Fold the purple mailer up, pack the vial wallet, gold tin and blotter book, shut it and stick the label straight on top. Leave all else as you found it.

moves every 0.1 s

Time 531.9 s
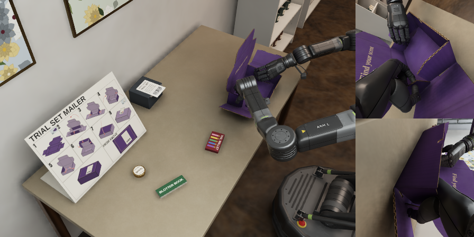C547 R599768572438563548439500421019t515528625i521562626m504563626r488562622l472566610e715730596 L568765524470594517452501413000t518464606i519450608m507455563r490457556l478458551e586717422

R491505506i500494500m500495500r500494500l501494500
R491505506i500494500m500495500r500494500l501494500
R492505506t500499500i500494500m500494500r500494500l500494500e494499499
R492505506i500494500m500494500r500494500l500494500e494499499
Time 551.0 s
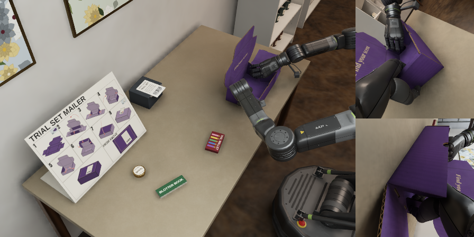C547 R593769576438562548439500421000t515535623i520548624m504549624r488547621l473548609e710728596 L571769525485597521446510416005t516461621i520442622m504440622r488436622l473434609e588721423

L500497499509503495500t502483494i500509498m500505500r500505500l500505500
L500497499507502496500t502483493i500510497m500506499
Rt502523491i498480489r499500500 Lt501482493i500512496m501508498r500504500l500504500
L501498500t501481492i500513495m501508497r500505498l500501500
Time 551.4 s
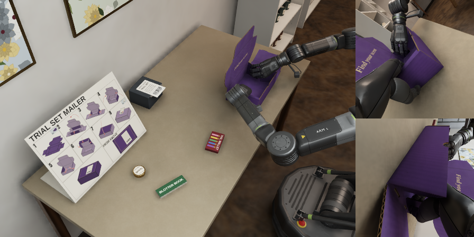C547 R593769576438562548439500421000t515535623i520548625m504549624r487547621l473548609e710728596 L571768524491595530445521419004t516461621i521442624m504441624r488440622l473438609e589724422

L501499501495498504500m501508497r500505498l500501500
Ri498481490 L502500502488496507500t501479491m500508496r500505498l500501500
L502499503486496509500r500504499
L502500503487496508500i499512496l500501500
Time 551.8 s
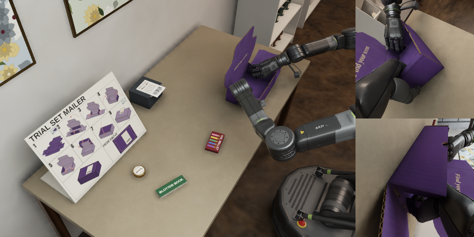C547 R593769576438562548439500421000t515536623i520548625m504549624r487548622l473548609e710728596 L571769525482597516447505415004t516462622i521443624m504443624r487443622l473440609e587720425

L501499502493498505500
L500499500498499502500
hold
Rt501522491i498480489r501499500 Lt502476490m500509497l500501500
